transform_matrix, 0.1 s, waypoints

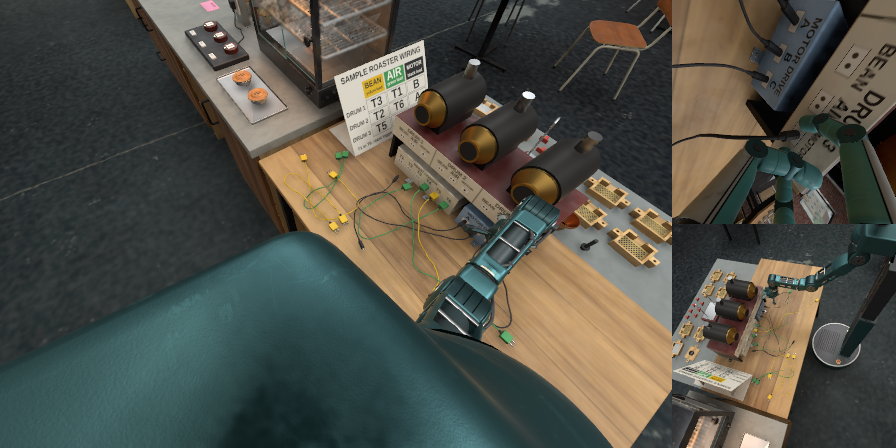R 660 129 151, 67 7 -74, 74 8 67, 42, tips 0 29 106, 25 15 153, -26 15 153. Base. Head 61 60. Camera 63 58 852, 24 43 -87, 87 -49 0
matrix: -0.102 0.739 0.666 0.660 0.995 0.077 0.067 0.129 -0.001 0.669 -0.743 0.151; gripper: 0.042; thumb: 0.000 0.029 0.106; index: 0.025 0.015 0.153; middle: -0.026 0.015 0.153
base: 0.000 0.000 0.000
head: 1.059 1.052

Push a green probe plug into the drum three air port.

matrix: -0.102 0.739 0.666 0.653 0.995 0.077 0.068 0.125 -0.001 0.669 -0.743 0.163; gripper: 0.043; middle: -0.025 0.015 0.153
head: 1.055 1.052
